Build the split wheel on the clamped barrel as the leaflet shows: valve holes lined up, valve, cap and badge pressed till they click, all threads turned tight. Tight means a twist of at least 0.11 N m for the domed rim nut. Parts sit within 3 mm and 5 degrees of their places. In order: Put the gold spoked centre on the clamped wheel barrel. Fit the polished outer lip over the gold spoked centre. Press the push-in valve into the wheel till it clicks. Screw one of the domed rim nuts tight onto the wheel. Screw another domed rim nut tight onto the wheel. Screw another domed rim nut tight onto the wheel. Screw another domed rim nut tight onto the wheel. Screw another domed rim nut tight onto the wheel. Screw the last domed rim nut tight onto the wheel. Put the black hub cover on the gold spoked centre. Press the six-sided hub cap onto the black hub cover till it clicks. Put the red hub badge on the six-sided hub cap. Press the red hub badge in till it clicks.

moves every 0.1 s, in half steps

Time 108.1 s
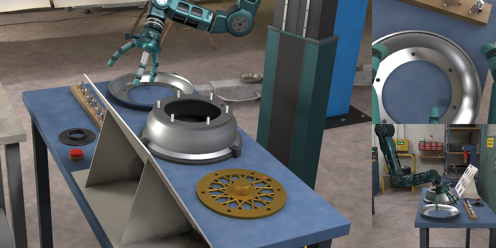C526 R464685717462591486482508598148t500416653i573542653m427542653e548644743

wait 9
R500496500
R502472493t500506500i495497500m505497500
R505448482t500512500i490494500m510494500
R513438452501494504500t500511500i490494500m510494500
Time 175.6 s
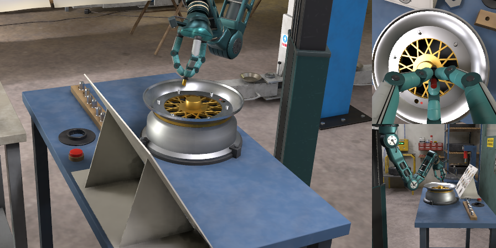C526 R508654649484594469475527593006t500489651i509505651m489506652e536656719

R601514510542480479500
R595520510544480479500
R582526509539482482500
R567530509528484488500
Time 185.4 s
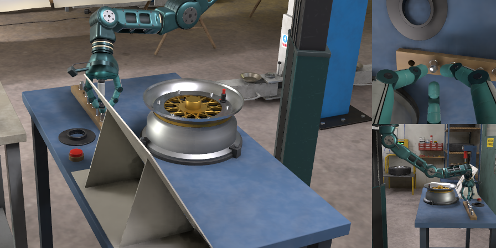C526 R446686659500600501496499600024t500480652i517510652m483510653e501630712

R500516500500498500500
R499530498498498501500
R499534498
R500528500
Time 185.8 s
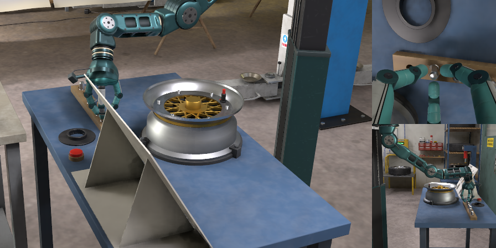C526 R446692659500600500495500600024t500480652i517510652m483510653e501630712

R500516500
R500506500
hold
Rt500503500i498499500m503499500
Rt500505500i496498500m504497500
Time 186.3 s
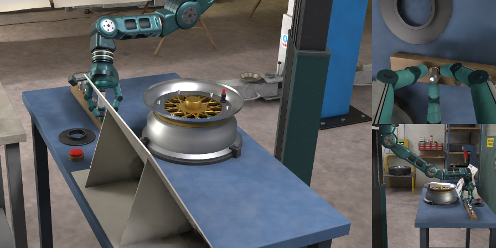C526 R446693659500600500495500600023t500480652i517510652m483510653e501630712

Rt500505500
Rt500505500i496498500m505497500
Rt500504500i496498500m504497500
Rt500505497i493496496m508496496
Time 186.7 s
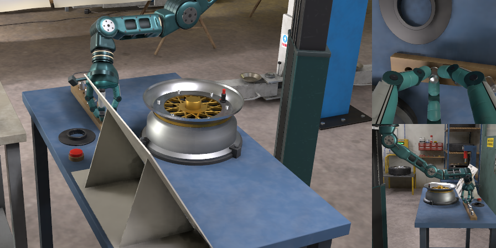C526 R446693659500600500495500600013t500486653i513508653m487507653e501630712

Rt500516491i480489487m520488486
Rt500524485i471483477m529483476
Rt500522486i473484479m528484478
Rt500519489i477487484m523486483
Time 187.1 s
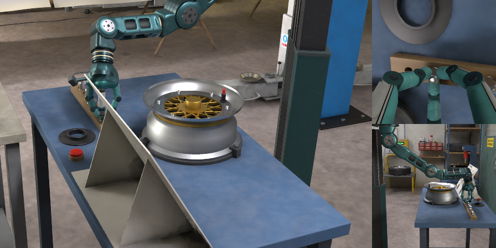C526 R446693659500600500495500600009t500488651i511506651m489506652e501630712

Ri477486483m524486482
Rt500520488i476486482m525485481
hold
R500494500
R502472499499496502500
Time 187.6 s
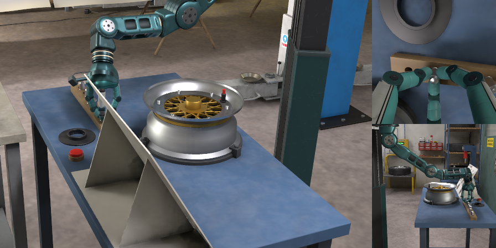C526 R446693659500600500495500600009t500488651i511506651m489506652e501630712

R506446498496492507500
R517434493487488519500
R528432488479482527500t500524485i471483477m529483476
R539436482475476535500t500526482i468481472m532481471
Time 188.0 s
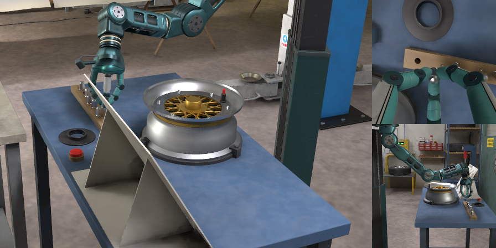C526 R449681657488599491486508599009t500488651i511506651m489506652e507639716

R545438476471470538500t500528480i467480469m534480468
R557442467479464533500
R567442457489456526500t500528480i466480469m534480468
R575446449499452519500m535480468
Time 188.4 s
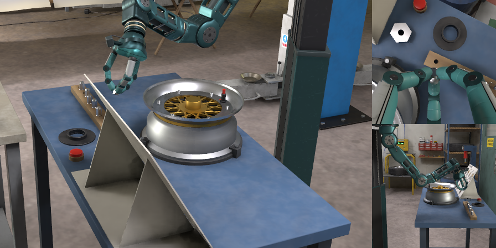C526 R460668650471591471459516590008t500488651i511506651m489506651e517647719

R579454443506450513500
R582462440511448509500
R584472440512448507500
R579482441520452498500t500523486i472484478m529483477
